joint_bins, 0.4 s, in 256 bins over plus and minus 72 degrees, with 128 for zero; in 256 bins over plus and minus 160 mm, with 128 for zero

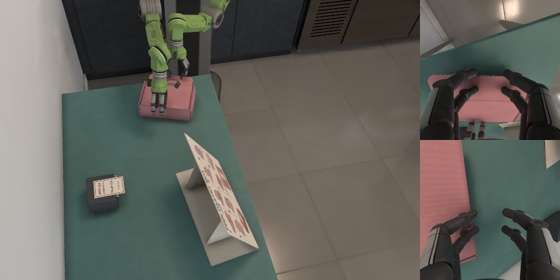R joints -18 34 42 21 20 -91 45, 722 -18 99, 37 0 -93, 93 1 37, 44, tips 18 -29 146, 18 30 146, -18 30 147, -18 -29 146. L joints -29 -15 54 80 42 -134 -14, 478 18 82, 27 0 -96, -1 100 0, 45, tips 18 30 146, 18 -31 147, -18 -30 146, -18 30 146. Torso joints 667. Base. Camera 1857 274 1428, -60 -3 -80, -11 99 4

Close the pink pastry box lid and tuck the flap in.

128 129 127 128 128 129 128 90 128 128 128 128 128 128 128 128 128 128 128 128 131 133 120 118 129 135 124 89 128 128 128 128 128 128 128 128 128 128 129 129 128 128 128 128
